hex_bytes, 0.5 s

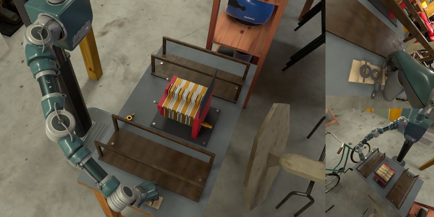R -57 1230 412, 10 99 -11, 69 1 72, 24, tips 16 20 106, 17 74 107, 6 44 74, -10 40 66, -21 39 59. Base. Camera 2048, 0 82 57, 100 0 0

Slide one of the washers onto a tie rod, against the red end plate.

84382085B800800800C20800800800800800800800800800800800800800800800800800800
